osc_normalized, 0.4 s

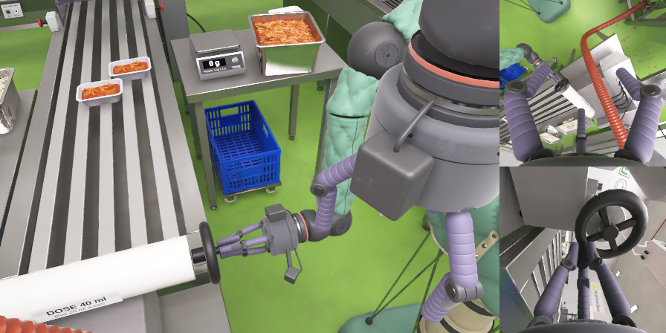R 663 -61 1004, 99 12 -1, -7 64 76, 16. L 529 219 1385, 0 0 -100, 0 100 0, 102. Camera 666 369 1641, -10 -71 -69, -99 17 -3

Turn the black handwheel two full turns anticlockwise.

[-0.006, 0.000, 0.356, 0.000, 0.000, 0.000, 0.83, -0.002, -0.014, 0.004, 0.000, 0.000, 0.000, -1.00]
